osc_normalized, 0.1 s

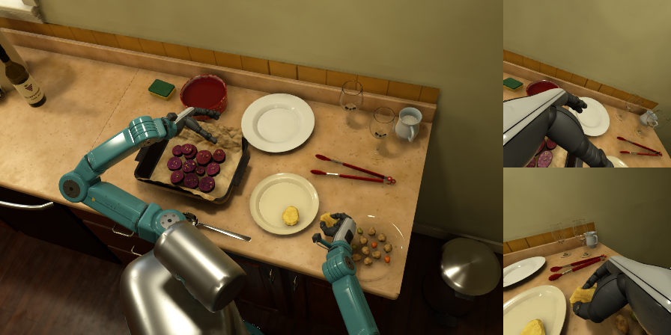R 534 88 92, -12 77 -62, 99 15 -1, 14, tips 16 26 124, 16 65 125, 6 44 68. L 342 433 299, 71 -47 -53, -41 -88 23, 96, tips 15 12 123, 21 -106 124, 4 -106 125. Camera 192 -435 1421, 14 52 -84, 89 -43 -12

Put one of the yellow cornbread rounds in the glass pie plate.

[0.051, -0.121, -0.034, 0.000, 0.000, 0.000, 0.78, 0.000, 0.000, 0.000, 0.000, 0.000, 0.000, 0.000, 0.000, 0.000, 0.000, 0.000, 0.000, 0.000, 0.000, 0.000, -1.00, 0.000, 0.000, 0.000, 0.000, 0.000, 0.000, 0.000, 0.000, 0.000]
